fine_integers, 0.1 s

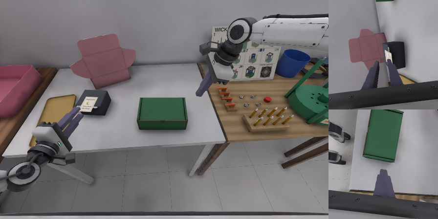R 558 -149 159, 6 25 -97, 100 4 7, 0. L 483 354 118, 97 -5 -23, -23 1 -97, 26. Base. Head 0 52. Camera 145 0 569, 62 0 -78, 0 -100 0
55834,-14925,15944,-20667,-21650,-3329,0,48293,35404,11786,-13506,14261,-11248,2557,0,0,0,-15,9003

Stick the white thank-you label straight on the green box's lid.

55862,-14923,15907,-20680,-21661,-3323,0,48736,36306,9366,-13318,14078,-11400,2556,0,-8,-2,-25,8999
